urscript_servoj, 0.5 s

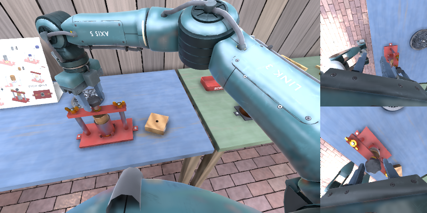R joints 106 -15 -102 55 -69 87 9, 467 135 1029, 0 -1 -100, 85 -52 1, 54. L joints 120 69 -86 116 -64 113 -57, 340 306 1157, -1 -1 -100, 94 -34 -1, 40. Torso joints 397. Base. Camera 109 -15 1328, 70 -13 -71, -18 -98 0
servoj([1.8467, -0.2542, -1.7733, 0.9641, -1.2037, 1.5192, 0.1545]) # right
rq_move(131) # right
servoj([2.0980, 1.2059, -1.5074, 2.0176, -1.1191, 1.9802, -1.0030]) # left
rq_move(162) # left
set_torso([0.397])
set_base([0.000, 0.000, 0.0000])

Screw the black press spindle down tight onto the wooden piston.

servoj([1.8365, -0.2515, -1.7565, 0.9677, -1.2252, 1.5255, 0.0461]) # right
rq_move(181) # right
servoj([2.0973, 1.2058, -1.5079, 2.0166, -1.1197, 1.9801, -1.0038]) # left
set_base([0.000, 0.000, -0.0001])
